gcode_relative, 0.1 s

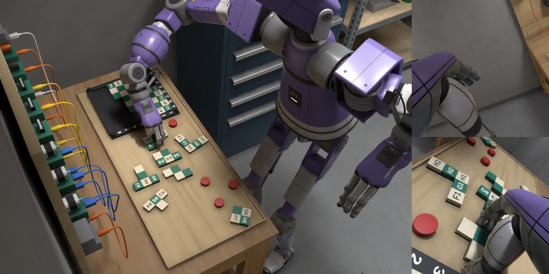R 363 -307 21, 0 1 -100, 19 98 1, 61, tips 15 9 125, 23 85 125, 6 85 125, -10 40 66. L 301 385 433, 0 0 -100, -100 0 0, 96, tips 15 12 123, 21 -106 124, 4 -106 125, -13 -107 122. Base. Camera 914 570 1260, -42 -47 -77, -76 65 2

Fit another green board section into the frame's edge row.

T1 G91 G1 X0.0 Y0.0 Z0.0 A0.0 B0.0 C0.0 S50.4
T1 M100 (index) 0.0 -0.9 0.0
